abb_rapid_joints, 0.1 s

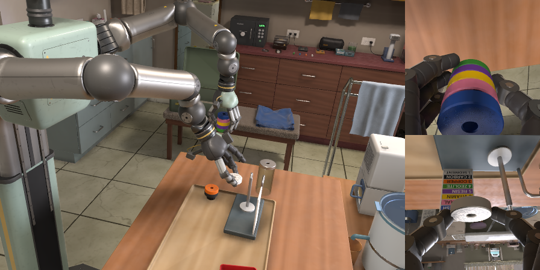R joints 101 2 -109 89 -63 -24 75, 633 78 179, 58 10 -81, -18 98 0, 40, tips 0 -31 145, 23 81 144, 0 27 146, -23 82 143. L joints 120 56 -125 105 -76 13 127, 508 358 196, 0 0 -100, -99 15 0, 41, tips 0 28 145, 23 -23 146, 0 -30 147, -23 -21 145. Torso joints 816. Base. Camera 830 -825 760, -29 85 -44, 94 35 6
T_ROB_R: MoveAbsJ [100.9,2.5,-109.3,89.2,-62.7,-24.0,75.2], vmax, fine, tool0;
T_ROB_R: g_MoveTo 39.8;
T_ROB_R: Set_thumb [0.0,-31.0,144.6];
T_ROB_R: Set_index [23.0,80.8,143.8];
T_ROB_R: Set_middle [0.0,26.5,145.9];
T_ROB_R: Set_ring [-23.0,81.9,143.4];
T_ROB_L: MoveAbsJ [120.3,55.5,-125.4,105.3,-76.1,12.9,127.4], vmax, fine, tool0;
T_ROB_L: g_MoveTo 40.9;
T_ROB_L: Set_thumb [0.0,28.3,144.8];
T_ROB_L: Set_index [23.0,-23.2,146.0];
T_ROB_L: Set_middle [0.0,-30.3,146.9];
T_ROB_L: Set_ring [-23.0,-21.4,145.1];
Set_torso [816.3];
Set_base [0.0,0.0,0.0];

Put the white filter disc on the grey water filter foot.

T_ROB_R: MoveAbsJ [102.1,-0.8,-108.1,82.0,-59.3,-19.2,66.4], vmax, fine, tool0;
T_ROB_R: g_MoveTo 25.3;
T_ROB_R: Set_thumb [0.0,-14.1,140.1];
T_ROB_R: Set_index [23.0,78.1,144.5];
T_ROB_R: Set_middle [0.0,0.7,137.0];
T_ROB_R: Set_ring [-23.0,78.7,145.1];
T_ROB_L: MoveAbsJ [120.3,55.5,-125.4,105.3,-76.2,12.9,127.4], vmax, fine, tool0;
T_ROB_L: g_MoveTo 26.3;
T_ROB_L: Set_thumb [0.0,19.0,142.4];
T_ROB_L: Set_index [23.0,-20.7,145.0];
T_ROB_L: Set_middle [0.0,-18.4,143.9];
T_ROB_L: Set_ring [-23.0,-21.7,144.9];
Set_base [0.1,0.0,0.0];
